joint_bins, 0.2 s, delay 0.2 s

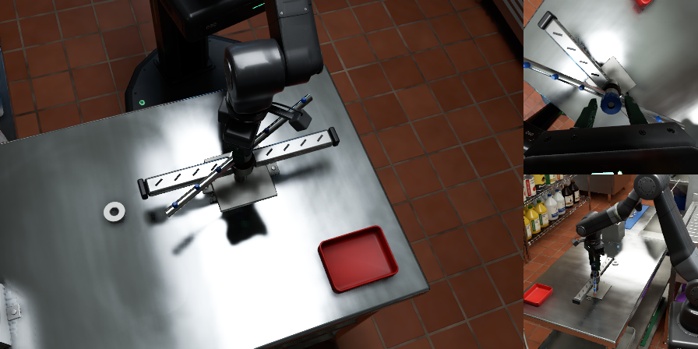R joints 16 39 83 0 58 122, 532 -206 148, -1 0 -100, 66 -75 0, 50. Torso joints 479. Camera 894 -469 985, -32 28 -90, 52 85 8

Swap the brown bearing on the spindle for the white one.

128 128 127 128 129 129 23 128
